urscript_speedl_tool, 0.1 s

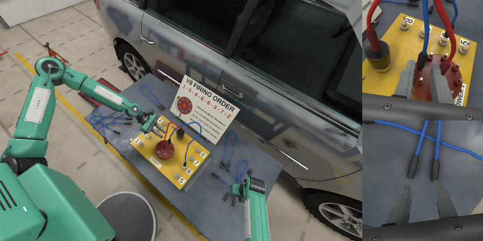R 338 918 114, -4 100 -5, 98 3 -20, 32. L -59 833 422, 73 58 -35, -43 0 -90, 22. Base. Camera 1023, 5 85 53, 100 -6 0

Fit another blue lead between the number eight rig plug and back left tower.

speedl(in_tool([0.003, 0.070, 0.128, 0.16, -0.90, 0.65]), a=5) # right
rq_move(180) # right
speedl(in_tool([0.000, 0.000, 0.000, 0.00, 0.00, 0.00]), a=5) # left
rq_move(203) # left
set_base([0.000, 0.000, 0.00])
